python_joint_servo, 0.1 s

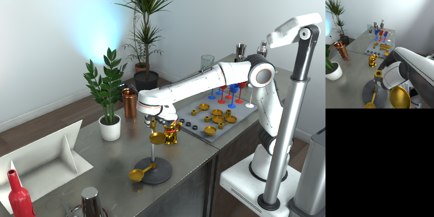R joints -63 16 92 -78 116 124, 453 358 293, 46 4 -89, 9 -100 0, 10, tips 21 45 177, 22 89 178, 9 64 89, -14 61 79, -31 59 72. Torso joints 585. Base. Camera -532 1072 1115, 67 -52 -53, -61 -79 0
arm.servo_j([-1.099, 0.275, 1.610, -1.366, 2.028, 2.157])
arm.gripper.move(0.010)
arm.move_thumb(0.021, 0.045, 0.177)
arm.move_index(0.022, 0.089, 0.178)
arm.move_middle(0.009, 0.064, 0.089)
arm.move_ring(-0.014, 0.061, 0.079)
arm.move_little(-0.031, 0.059, 0.072)
torso.move(0.585)
base.move(0.000, 0.000, 0.000)

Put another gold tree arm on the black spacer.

arm.servo_j([-1.095, 0.287, 1.595, -1.367, 2.051, 2.148])
arm.gripper.move(0.000)
arm.move_thumb(0.026, 0.073, 0.168)
arm.move_index(0.026, 0.062, 0.168)
arm.move_ring(-0.014, 0.061, 0.080)
arm.move_little(-0.030, 0.059, 0.073)
